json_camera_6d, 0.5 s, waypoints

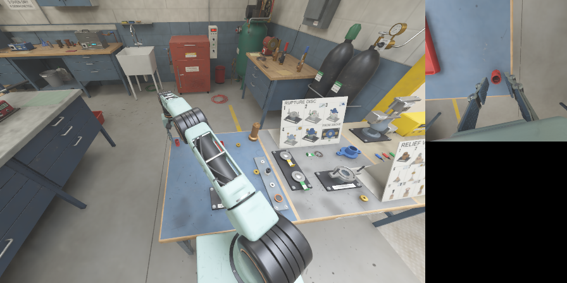R -230 -18 904, 0 70 71, -95 23 -22, 44. Base. Camera 1576, 0 -70 -72
{"arm": {"position": [-0.230, -0.018, 0.904], "rotation": [0.319, 0.675, -0.665, -0.948, 0.227, -0.225], "gripper": 0.044}, "base": [0.000, 0.000, 0.000]}

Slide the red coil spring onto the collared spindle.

{"arm": {"position": [-0.230, -0.005, 0.917], "rotation": [0.319, 0.677, -0.663, -0.948, 0.226, -0.226], "gripper": 0.044}, "base": [0.000, 0.000, 0.000]}
